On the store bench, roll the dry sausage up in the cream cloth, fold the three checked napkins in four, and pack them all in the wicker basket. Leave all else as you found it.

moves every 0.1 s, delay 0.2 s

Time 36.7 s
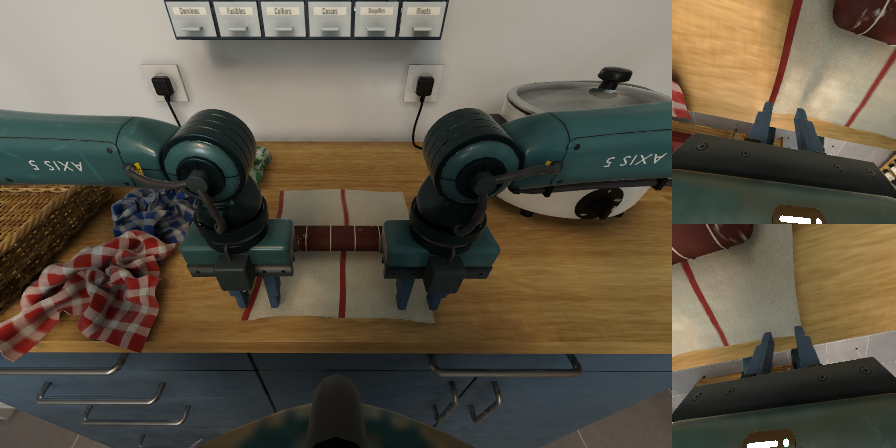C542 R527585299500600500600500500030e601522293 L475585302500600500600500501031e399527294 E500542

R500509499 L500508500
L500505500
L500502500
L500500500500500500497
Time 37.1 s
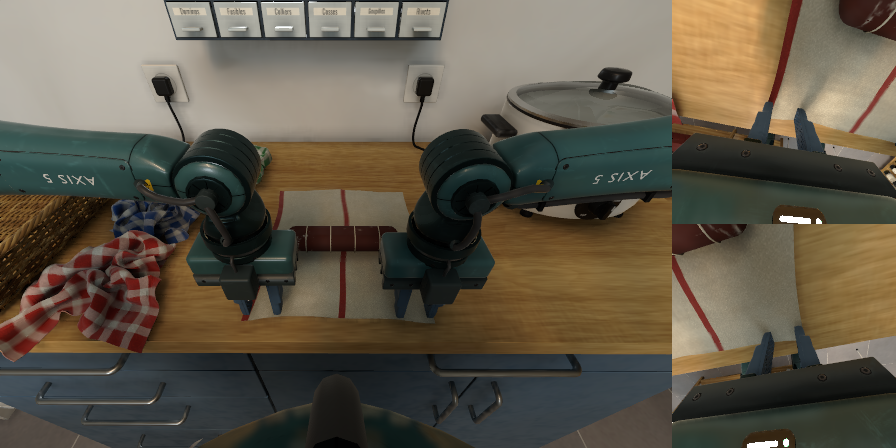C542 R527590299500600500600500500030e601524293 L476590302500600500600500500031e400528295 E500542

L500501500500500500496
hold
L500500500500500500503
hold
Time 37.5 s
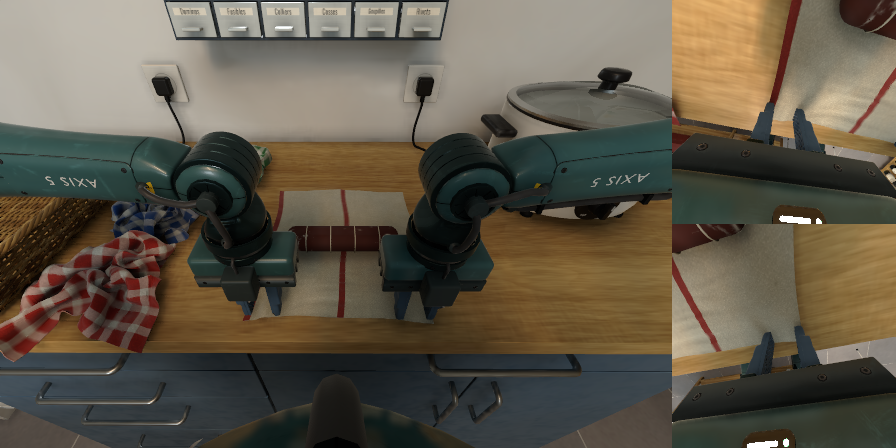C542 R527590299500600500600500500030e601524293 L476590302500600500600500500027e400528295 E500542

hold
L500502500
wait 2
R499501500500500500495 L500502501500500500494
R498501500500500500490 L501502501500500500490
R497500500 L502502500
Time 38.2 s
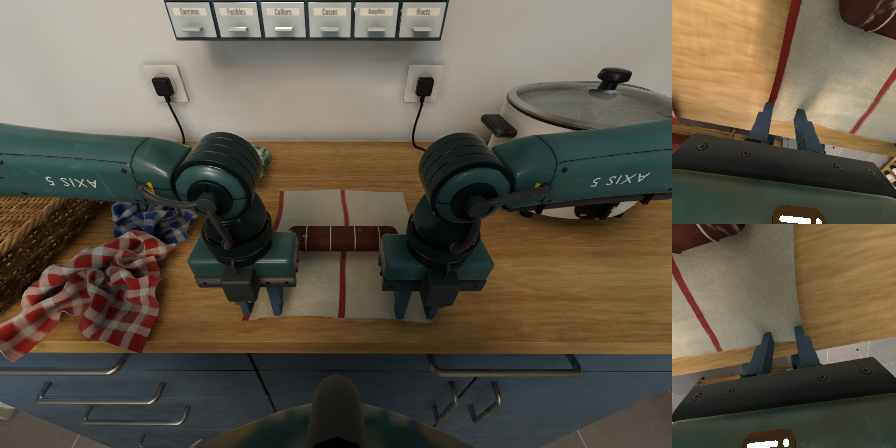C542 R527590299500600500600500500030e601524293 L476590302500600500600500500030e400528295 E500542

R497500500500500500495 L503502500500500500494
R498500500 L503502500
R498500501500500500495 L502502500500500500495
R498500501 L502502500
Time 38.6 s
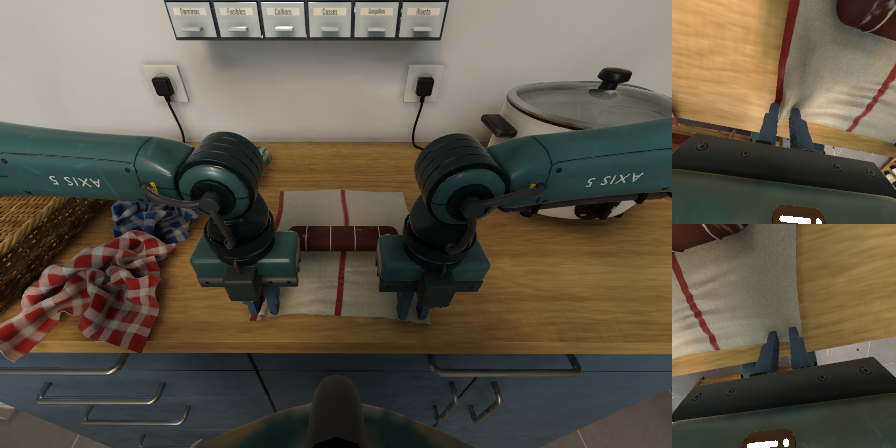C542 R526590299500600500600500500015e600524294 L477590302500600500600500500014e401528296 E500542

R498501500 L502502500500500500497
R497501500 L503502499
R497500500500500500490 L503502499500501500495
R498500500 L503502500
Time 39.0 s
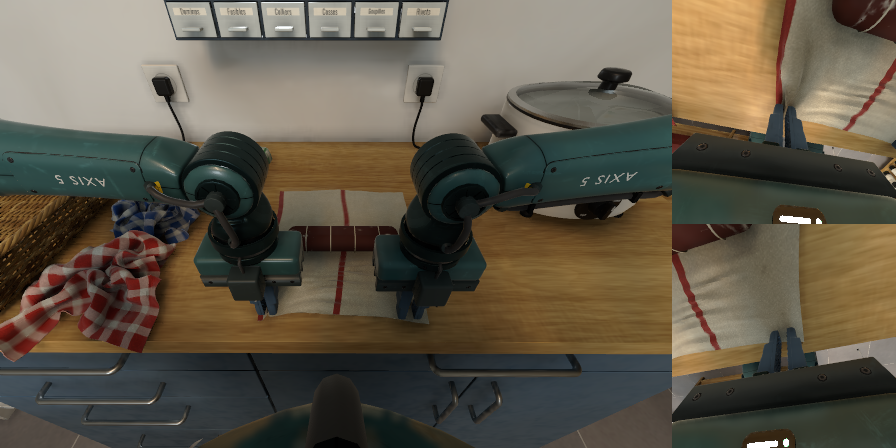C542 R525590299500600500600500500010e599524295 L477590302500600500600500501003e402528296 E500542

R498500500 L502501500
hold
hold
hold
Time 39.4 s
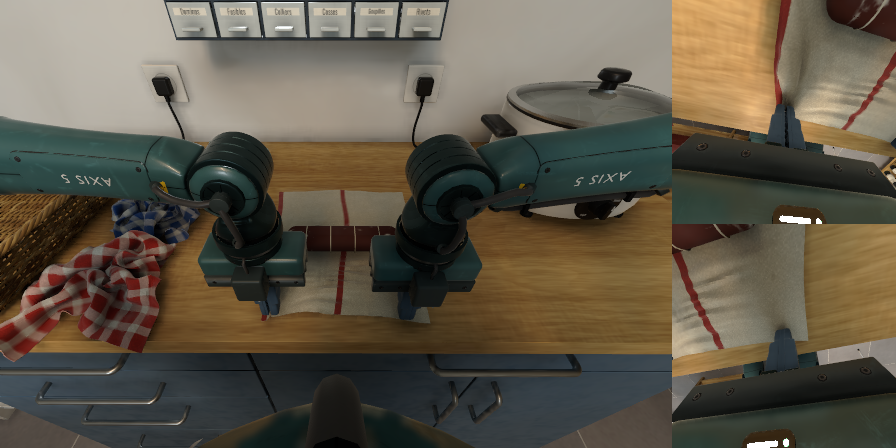C542 R524590299500600500600500500000e598524295 L478590302500600501600500500001e403528297 E500542

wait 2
R500494502 L501496501
R500489503 L501490503
R500487504 L500487504
R500487504 L500486504
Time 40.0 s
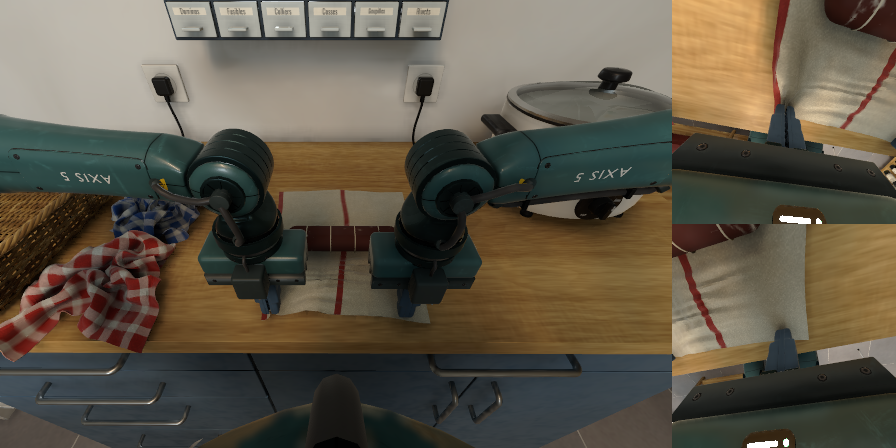C542 R524588300500600501600500500000e598524295 L479589302500600500600500500001e403528297 E500542

R500486504 L500486504
R500487503 L500488503
R500492502 L500493502
hold
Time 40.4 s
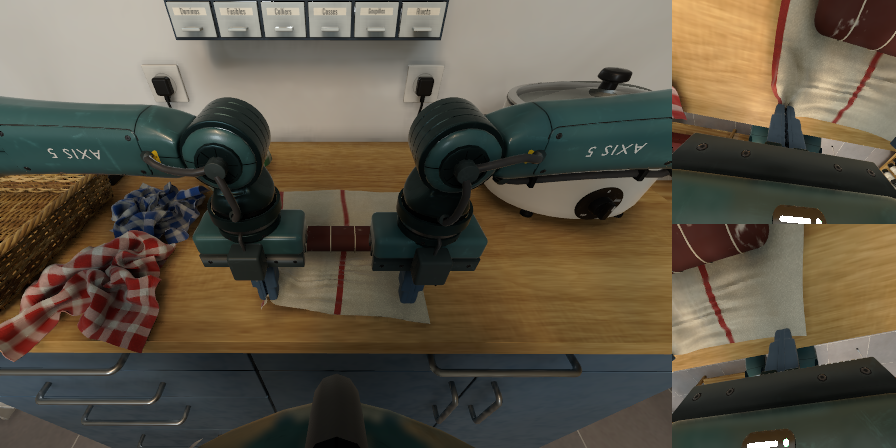C542 R524583301500600501600500500000e598522294 L478583304500600500600500500001e403525296 E500542

hold
hold
R501504499500500500511
R502507497500500500521
R502508496
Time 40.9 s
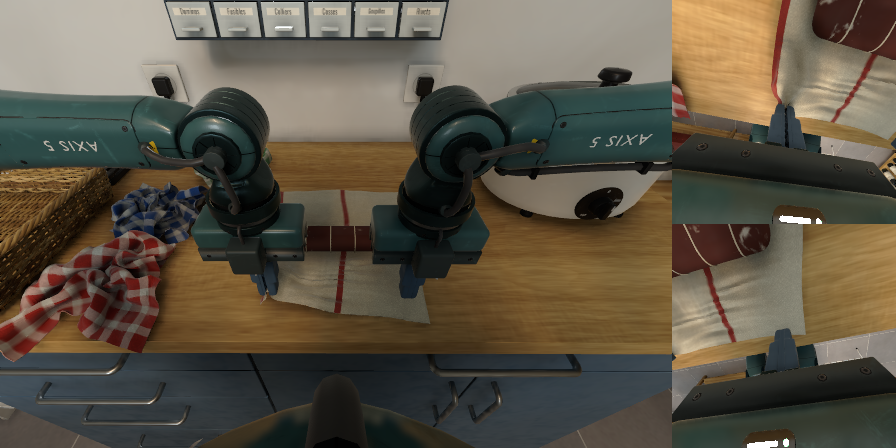C542 R524581302500600500600500500000e598521294 L478581304500600500600500500001e403525296 E500542

R502508496500500500522
R502508496e502501499
R502508496e502501499
R501508497e502503500
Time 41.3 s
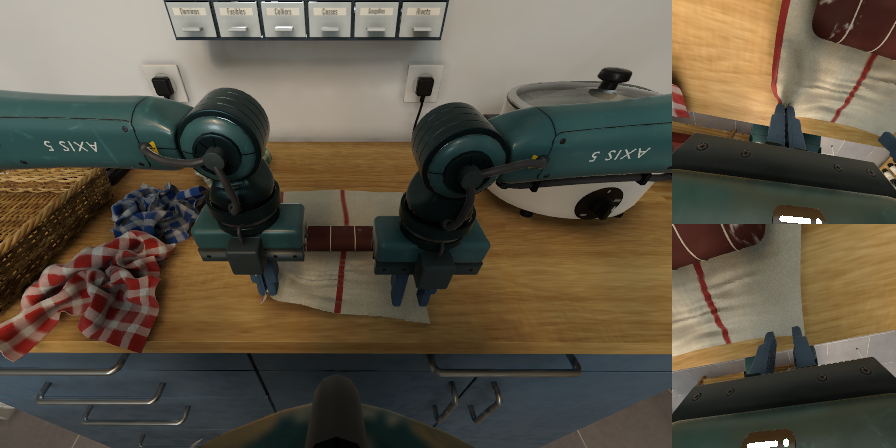C542 R525585300500600500600500500032e599522294 L478581304500600500600500500001e403525296 E500542

R500509499e502503501
R500510500
R500509500
R500505500
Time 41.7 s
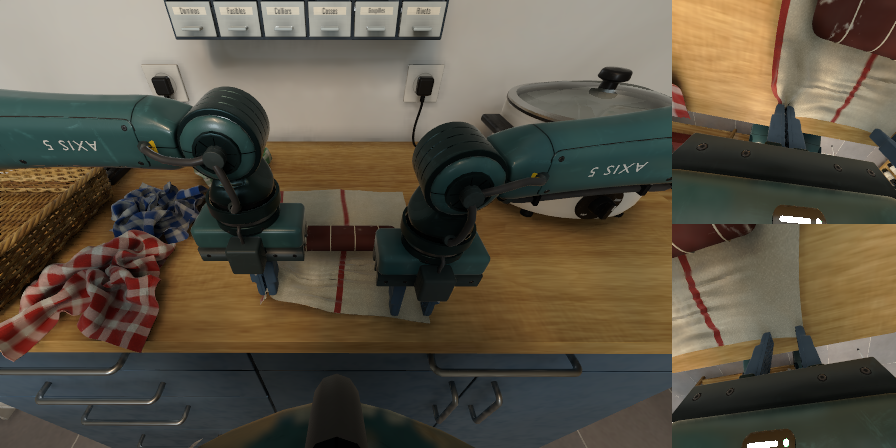C542 R525588299500600500600500500032e599523294 L478581304500600500600500500001e403524296 E500542

R500502500
hold
hold
R499501500500500500495
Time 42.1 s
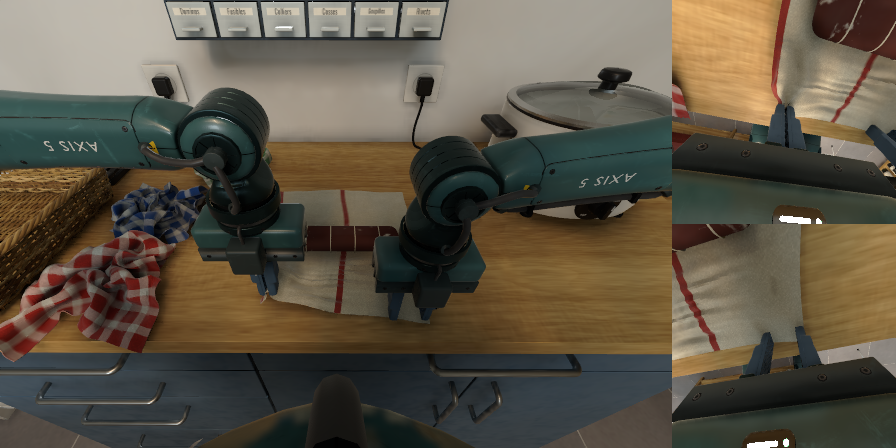C542 R525591299500600500600500500032e599524295 L478581304500600500600500500001e403525296 E500542

R498501500500500500490
hold
R498501500499500501495
hold
R498501500500500500496
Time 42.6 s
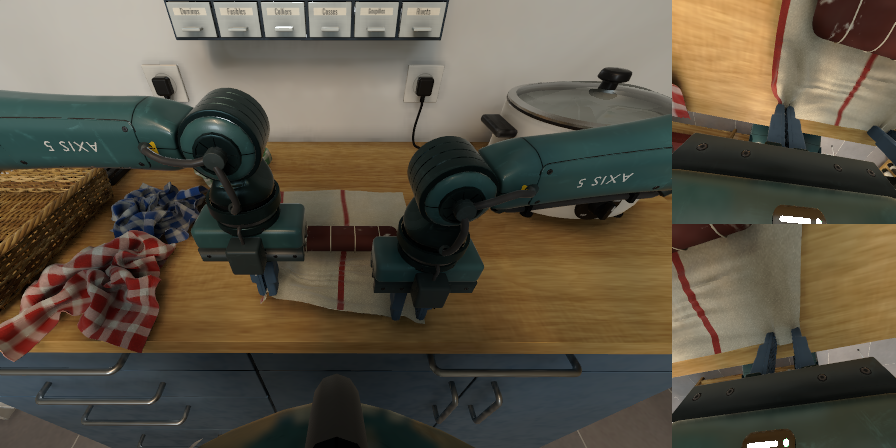C542 R525591299500600500600500500018e599524295 L478581304500600500600500500001e403525296 E500542

R498501500
R498501500500500500496
R498501500
R498501500500500500497
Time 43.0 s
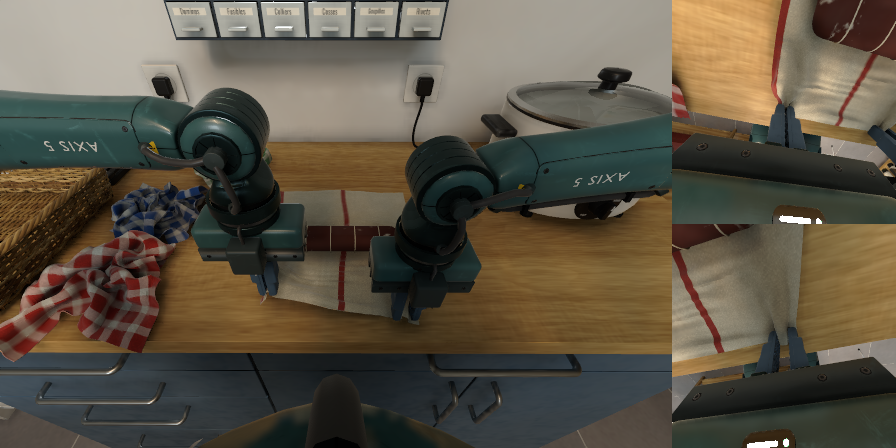C542 R524591299500600500600500500013e598524295 L478581304500600500600500500001e403525296 E500542

R498501500
R498501500
R498501500
R498501500
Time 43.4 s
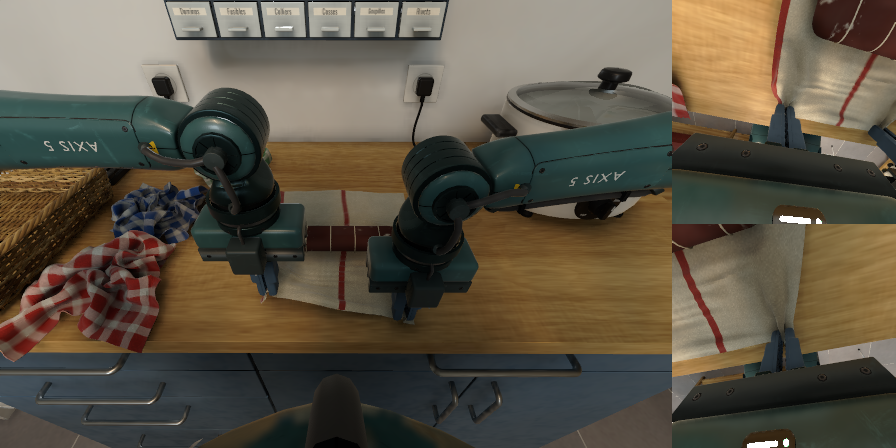C542 R523591299500600500600500500006e597524296 L478581304500600500600500500001e403525296 E500542

hold
hold
hold
hold
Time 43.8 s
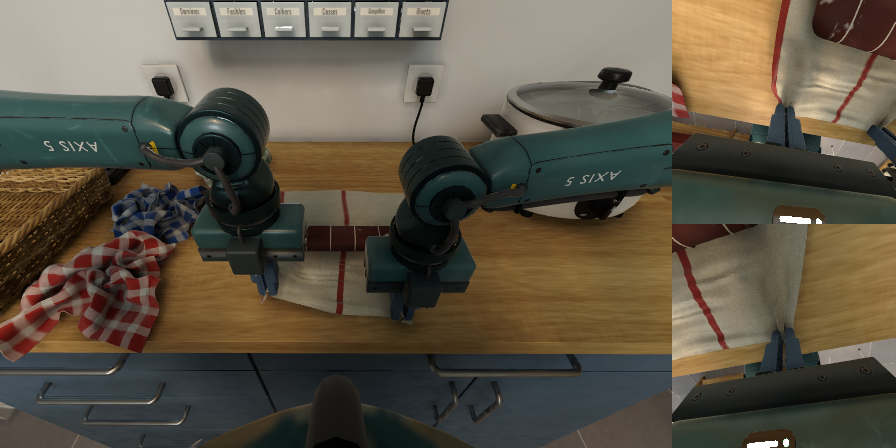C542 R523591299500600500600500500006e597524296 L478581304500600500600500500001e403525296 E500542

hold
R500492504 L500499501
R501483509 L500498503
R502479511 L500497504
R502479512 L500495506
R501481513 L500492509
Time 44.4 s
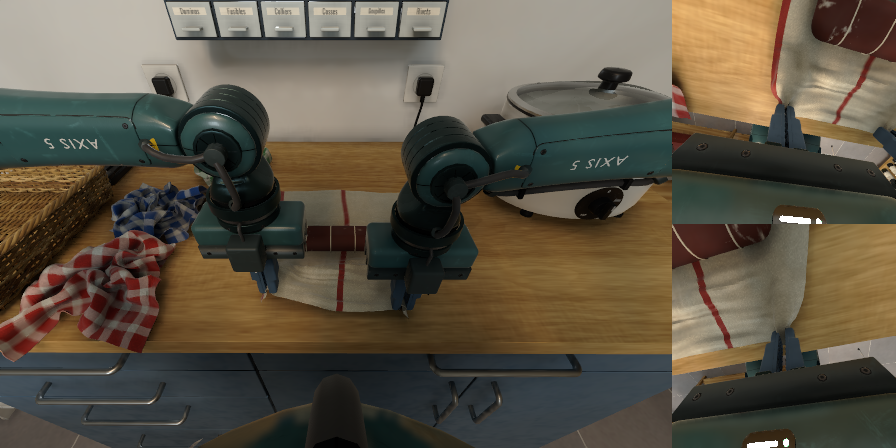C542 R523586301500600500600500500006e597523295 L478581305500600500600500500001e403524296 E500542

R501482515 L500489512
R501483516 L500487515
R500486517 L500486517
R500488518 L500487518e506492501
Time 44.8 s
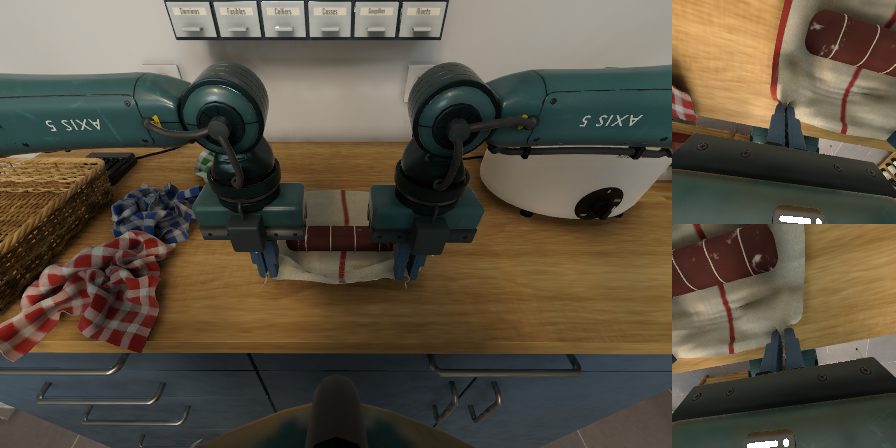C542 R524578307500600500600500500006e597520294 L478577309500600500600500500001e403523296 E500542

R500490518 L500490518
R500491518 L500492519
R500492519e496496501 L500493519
R500494519e496496501 L500494519
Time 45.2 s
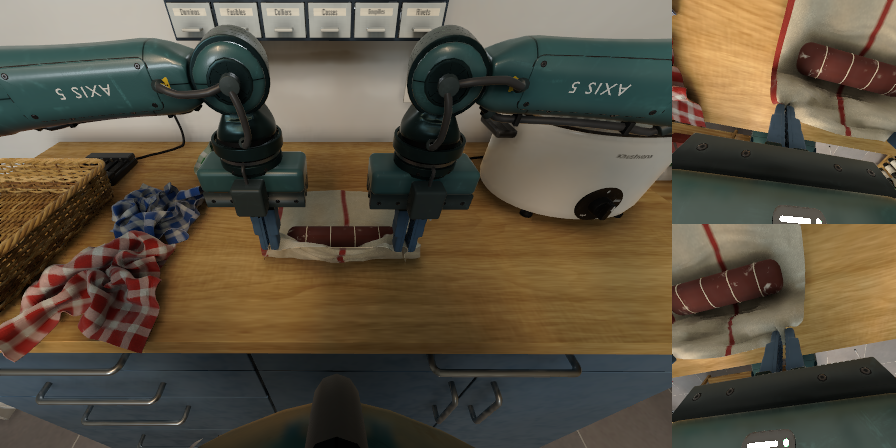C542 R523573315500600500600500500006e596519295 L478572317500600500600500500001e405521296 E500542

R500495518 L500495518
R500498518 L499497518
R500500518 L499500518
R500502517 L500502518
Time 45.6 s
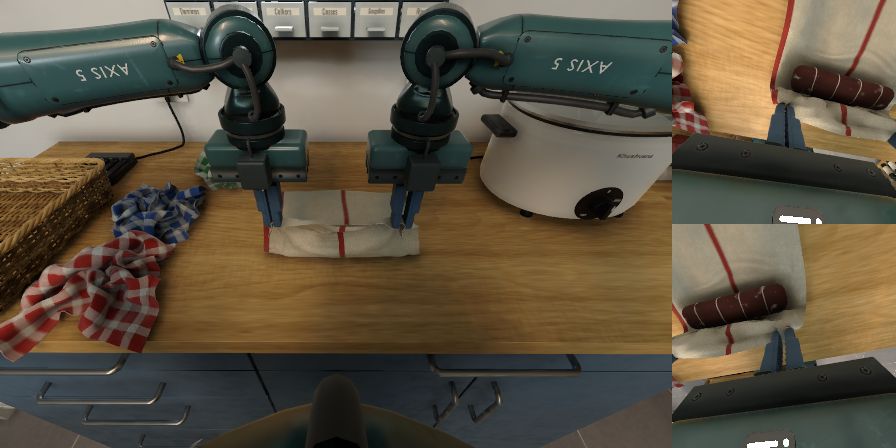C542 R524570324500600500600500500006e593517296 L479569325500600500600500500001e407521298 E500542

R500503517 L500503517
R500505517 L500504517
R500506517 L500506517
R500509516 L500509517
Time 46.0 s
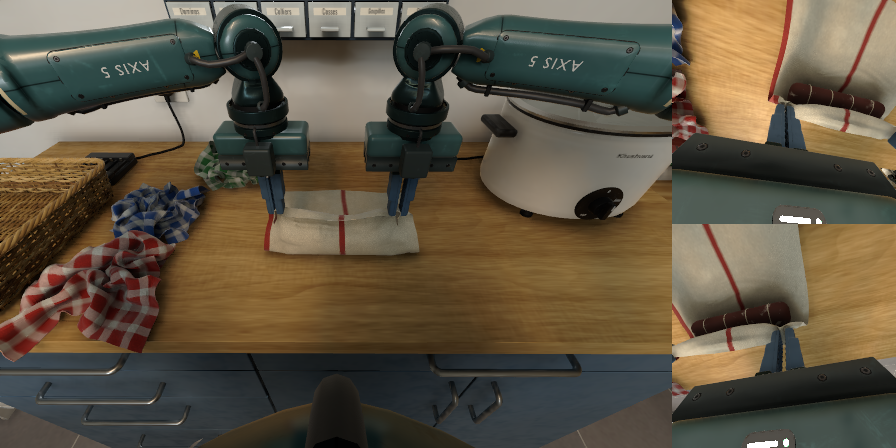C542 R524571332500600500600500500006e590519298 L478571334500600500600500500001e411522300 E500542

R500511516 L500511516
R500514515 L500513515
R500516513 L500516513
R500518510 L500519510
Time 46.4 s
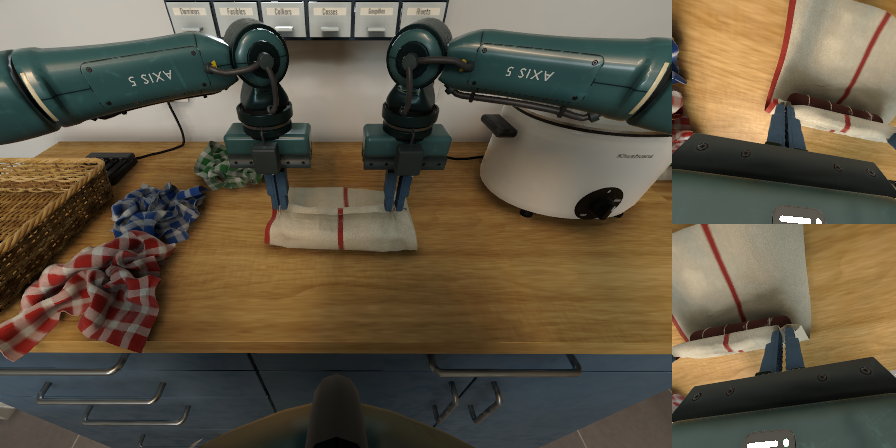C542 R524575338500600500600500500006e588521300 L479574340500600500600500500001e413524301 E500542

R500518507 L500518507
R500512504 L500512504
hold
R500504501
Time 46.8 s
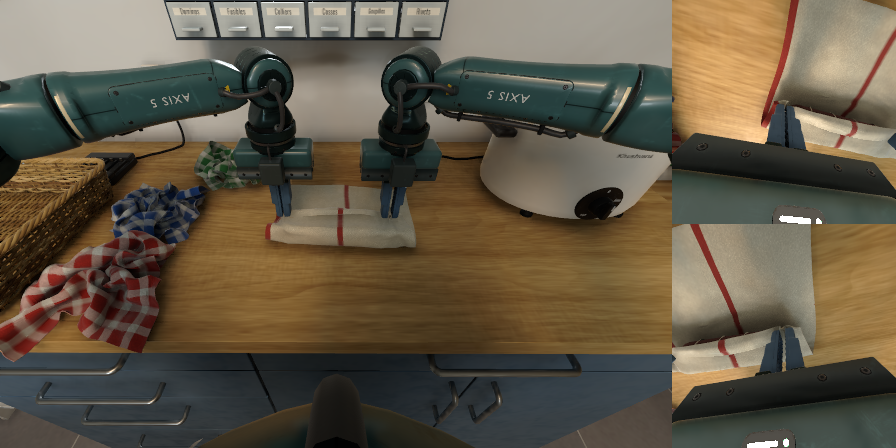C542 R523582342500600500600500500006e586525302 L479581344501600500600499500001e414528303 E500542

hold
R500504501499500500500 L499504501499499501500
R500504502493500500500 L499504502494499501500
R501504502487500500500 L500504503487500500500
R500505502484500500500 L499504503484500500500
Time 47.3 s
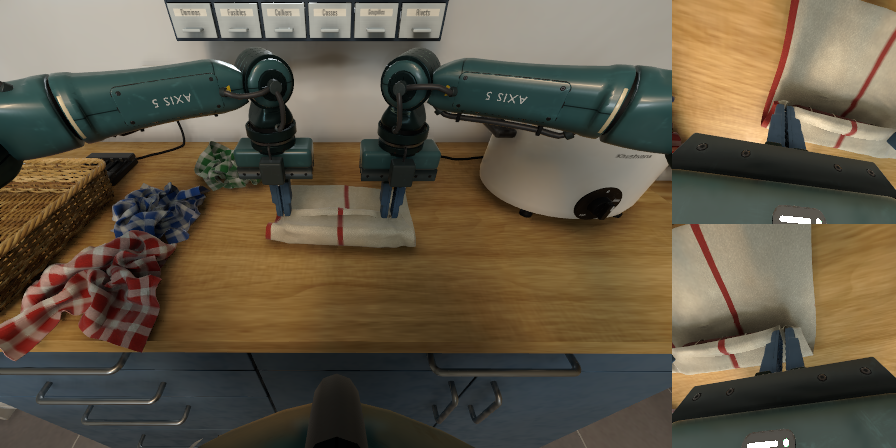C542 R523582343500600499600500500006e586526302 L478582344500600499600500500001e414528303 E500542

R500504502483500500500 L499504502484500501500
R500504501483500500500 L499504502484500501500
R500504501483500500500 L499504503483500501500
R500503501483500500500 L499503503483500501500
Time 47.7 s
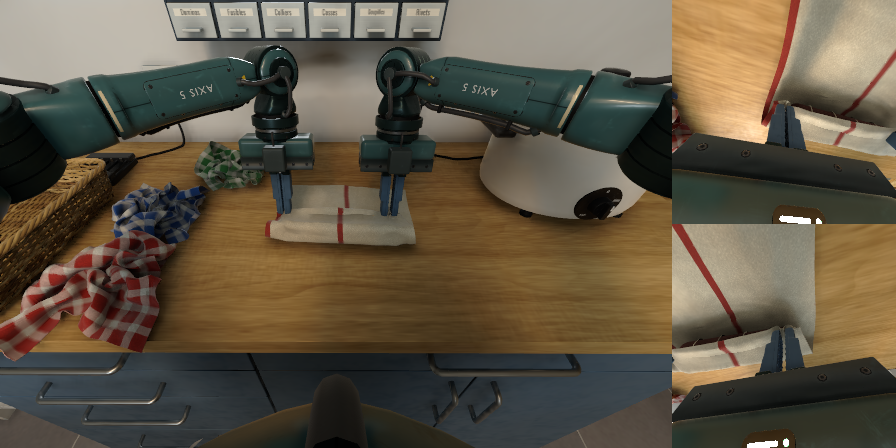C542 R524582344500596473600500500006e577529306 L478582345500596473600500500001e424531307 E500542

R500503501484499500500 L498503502485500501500
R500503500490499500500 L499503501491500500500
L499503500
L499503499499500501500
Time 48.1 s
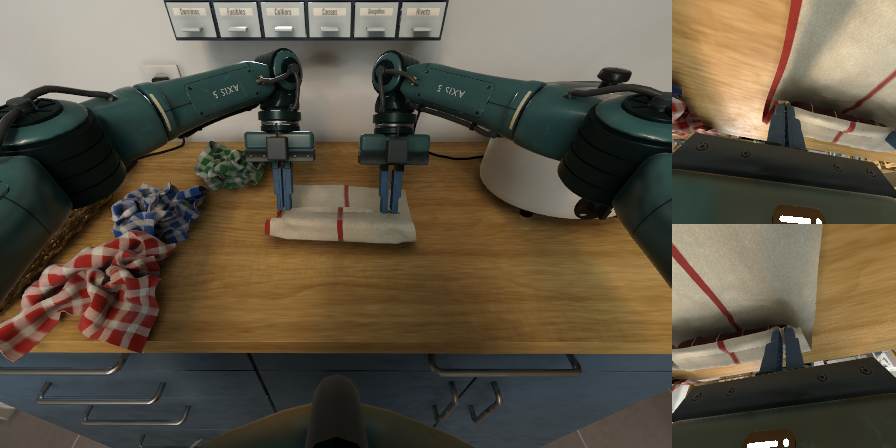C542 R524582344500589454600501500006e568533308 L478582346501589455600499500001e434534308 E500542

hold
hold
hold
R500503500500500499503 L499503500500500501510
L499503500500500501508
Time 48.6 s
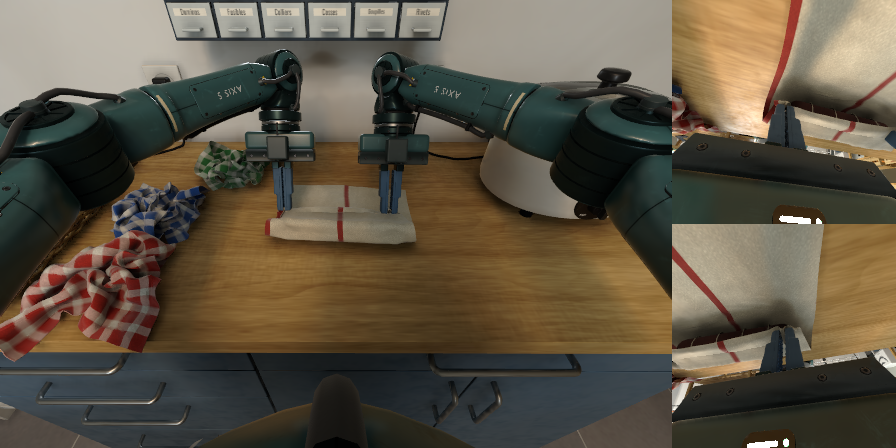C542 R524582344500588453600501500006e566533308 L478581346501588453600499500001e436534309 E500542

hold
L500502500500500500497
hold
L500500500500500500507
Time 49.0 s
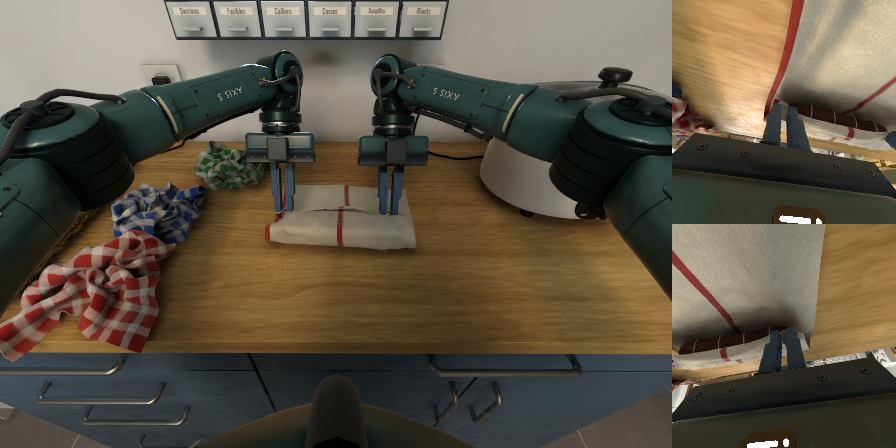C542 R524583344500588453600500500008e566533308 L478582346500588453600500500005e436534308 E500542

hold
L500500500
hold
hold
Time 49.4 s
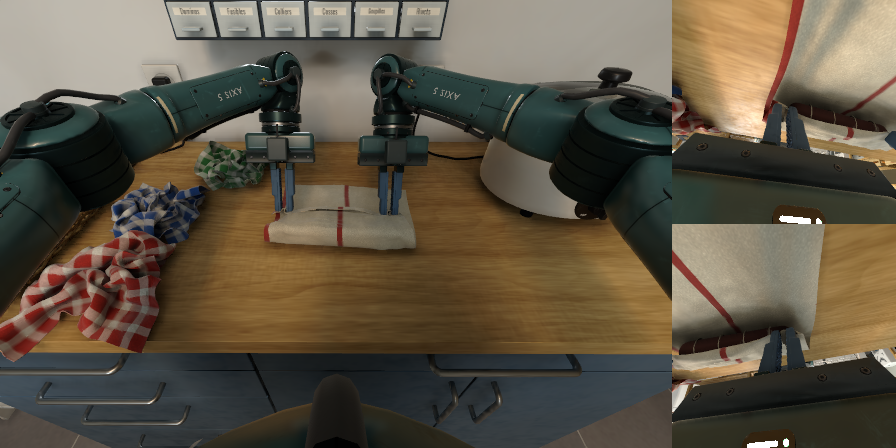C542 R524583344500588453600500500008e566533308 L478582346500588453600500500008e436535309 E500542

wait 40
R500500500500500500508 L500500500500500500508
hold
hold
hold
R500500500500500500508 L500500500500500500508
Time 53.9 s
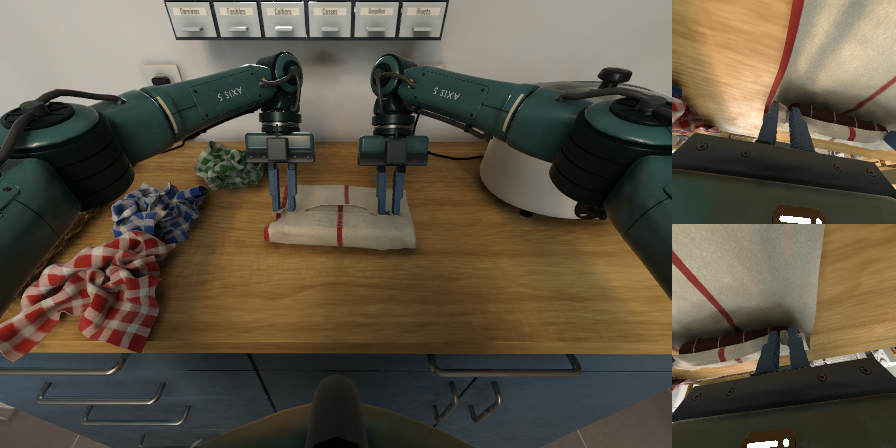C542 R524583344500588453600500500016e566533308 L478582346500588453600500500016e436535309 E500542

R500498501 L500499501
R501496502 L499497502
R502494503 L498493504
R502491505 L498490505
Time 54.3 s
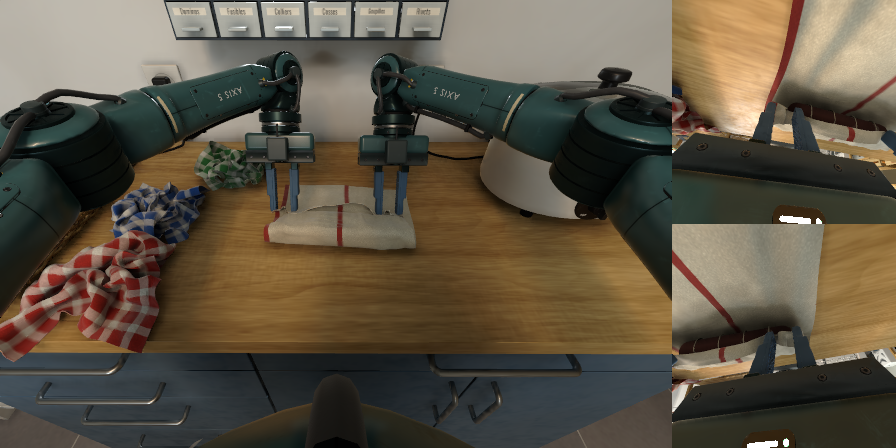C542 R524582344500588453600500500024e566533308 L478582346500588453600500500024e436534309 E500542

R501488505 L497488505
R500487503501501500500 L495487504501500500500e501490499
R498488499504505499500 L491488500504500500500e484485496
R496490496508509499500 L489490496508500500500e469482493
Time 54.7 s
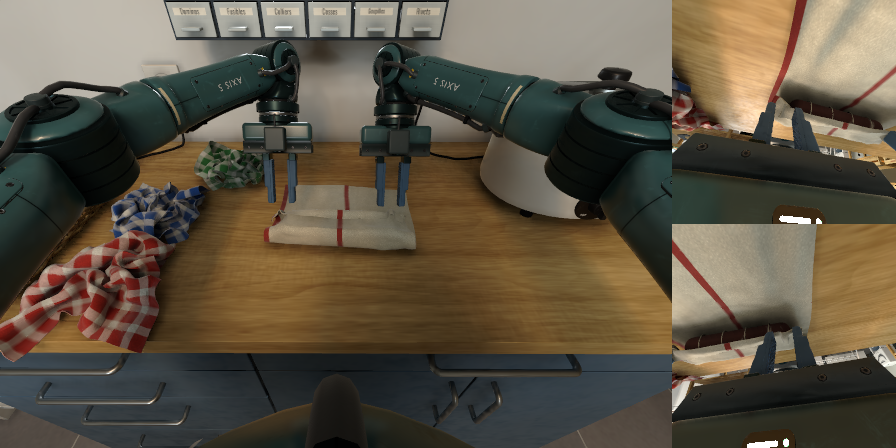C542 R524579346500588453600500500024e564532308 L477578348500588453600500500024e438533309 E500542

R494491492510511499500e525485494 L487491492510500500500e463481491
R494491490510511498500 L486490489510500500500e463482489
R493491489510511498500 L486491488510500500500
R493491489510512499500 L486491489510500500500
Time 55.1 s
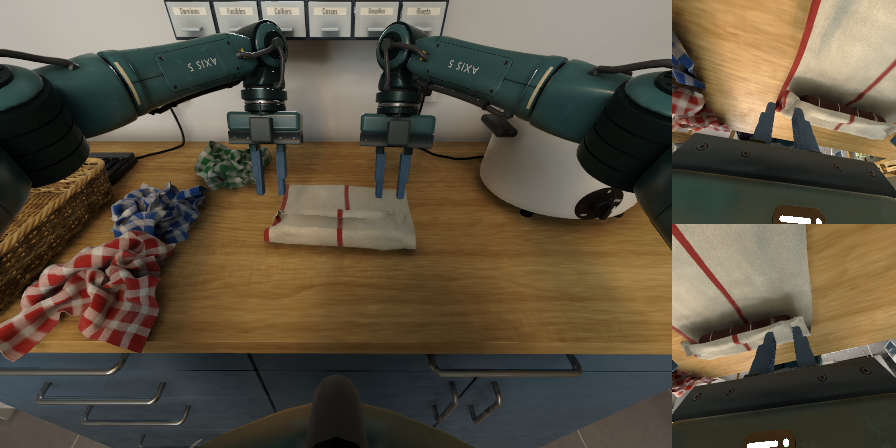C542 R523574344497593463599499489024e571526306 L473573347500593463600500500024e427525306 E500542

R493491489510512499500 L486491489510500500500
R494491490509511499500 L487491490509500499500
R496494494505506499500 L492494494505500499500
L497498498501500500500
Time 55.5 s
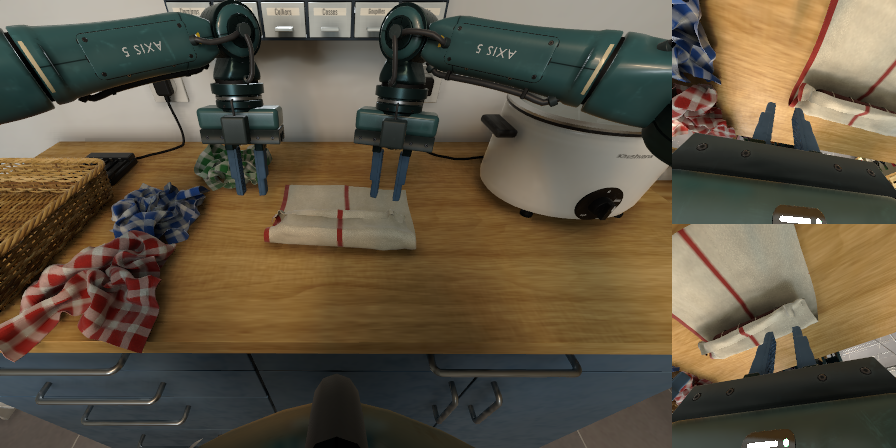C542 R520570339494598479596499471024e580521303 L466569342500598478600500500024e413520300 E500542

R500501500500500500500
hold
hold
R502504497503495499514 L513505498503501500514
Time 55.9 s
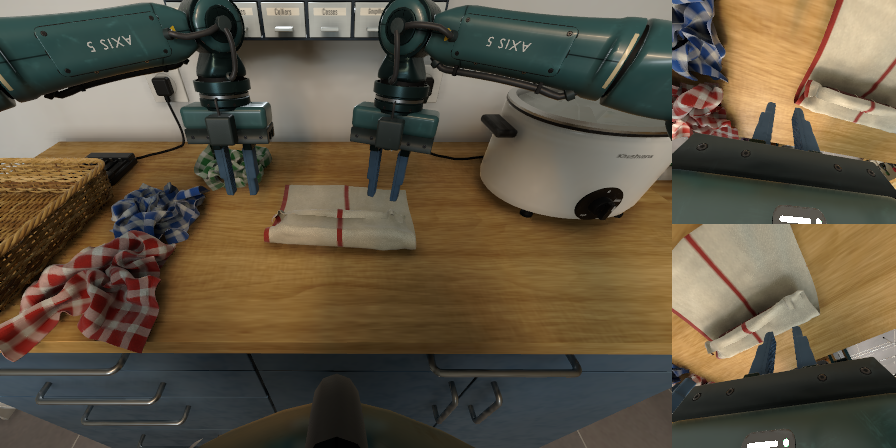C542 R519569338494598484594500466024e582519302 L464568340500598483600500500024e408519298 E500542

R504508495506490499527 L526509496507502500527
R505509494508488499500 L531511494508503500500
R505510493508488498530 L530511494507504500531
R504511494508488498500 L527512495507504499500
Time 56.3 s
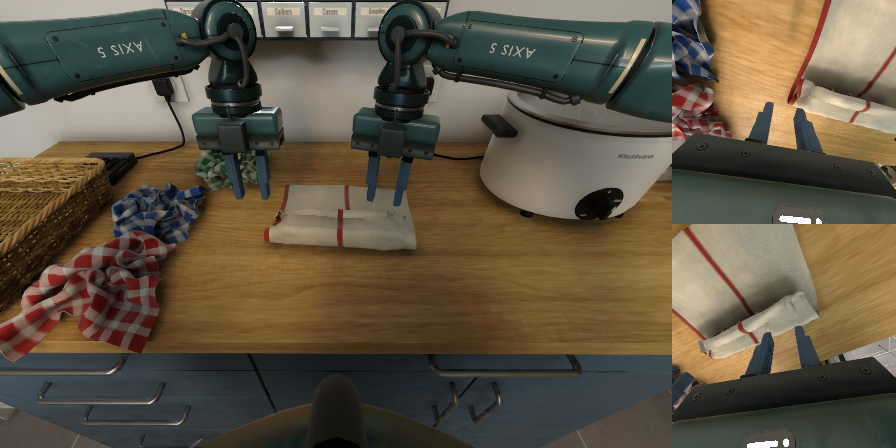C542 R520571337496599488596501473035e584519301 L470570339500599488600500499034e410519299 E500542

R503512496507489498500 L524512496507503499500e509498503
R503512498504493499500 L516512498505501500500
R502512501 L510512501
R500510505 L504510505
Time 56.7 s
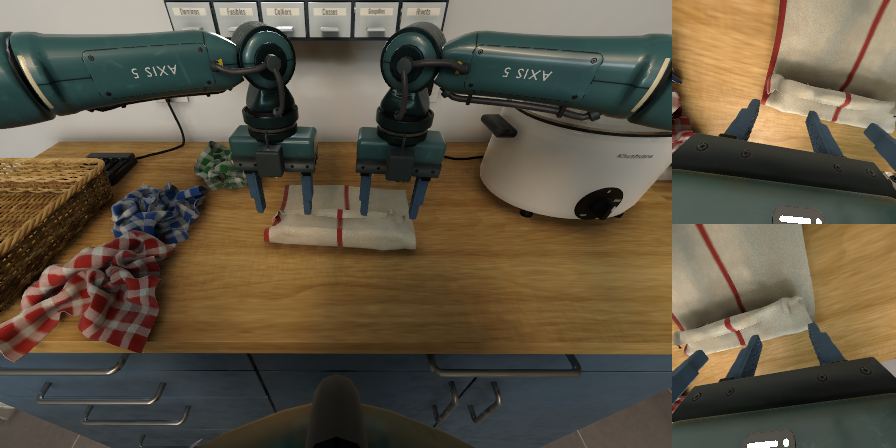C542 R521575334500600499600500491065e588520300 L482575337500600498600500493065e415519301 E500542

R500507508 L501507509
R500503511 L499503511
R500501512 L499501512
R500500513 L500500512
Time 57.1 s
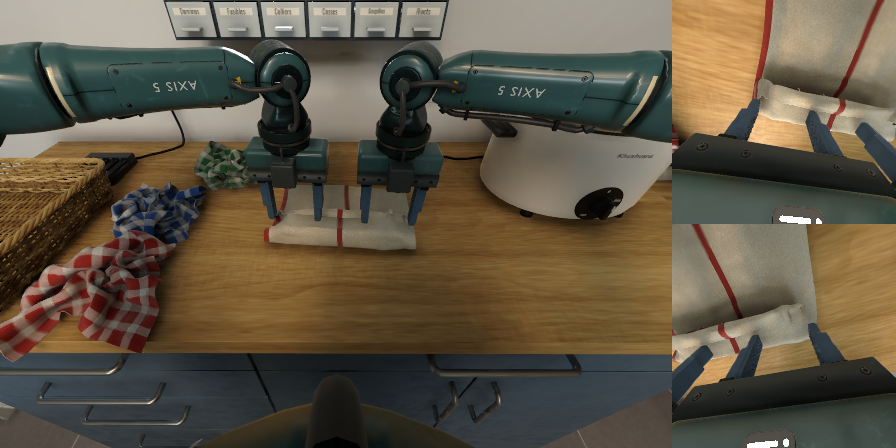C542 R522580336500600500600500493065e587522300 L484579339500600500600500493065e418521302 E500542

R500500513 L500500512
R500501512 L500501513
R500503511 L500503512
R500505509 L500505510
